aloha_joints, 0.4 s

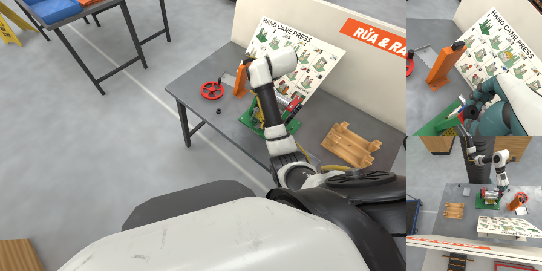R joints 19 20 103 0 -90 33, 505 -387 211, 2 1 -100, 83 -56 1, 18, tips 14 29 124, 24 61 126, 6 63 125, -10 41 57, -21 41 51. Torso joints 448. Base. Camera 55 -21 733, 47 -12 -87, -25 -97 0
[0.329, 0.345, 1.794, -0.005, -1.562, 0.579, 0.18, 0.014, 0.029, 0.124, 0.024, 0.061, 0.126, 0.006, 0.063, 0.125, -0.010, 0.041, 0.057, -0.021, 0.041, 0.051, 0.448, 0.000, 0.000, 0.000]

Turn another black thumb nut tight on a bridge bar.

[0.490, 0.151, 1.544, -0.479, -1.759, 1.060, 0.03, 0.017, 0.042, 0.121, 0.022, 0.054, 0.124, 0.006, 0.056, 0.122, -0.010, 0.044, 0.056, -0.021, 0.041, 0.052, 0.448, 0.000, 0.000, 0.000]
